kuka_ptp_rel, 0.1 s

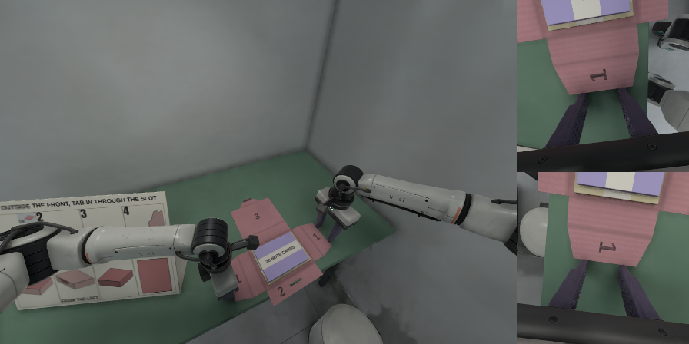R joints 71 42 -91 87 -104 76 -70, 494 -242 14, 0 -1 -100, 89 45 0, 50. L joints 60 32 -89 117 -120 89 22, 327 94 13, 0 1 -100, -89 -45 0, 50. Torso joints 404. Base. Head 0 40. Camera 155 0 583, 77 0 -64, 0 -100 0

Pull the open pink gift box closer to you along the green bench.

R: PTP_REL {A1 0.36, A2 0.27, A3 0.14, A4 0.69, A5 0.19, A6 0.49, A7 0.32}
L: PTP_REL {A1 0.43, A2 -0.27, A3 0.40, A4 0.09, A5 0.62, A6 0.53, A7 0.13}
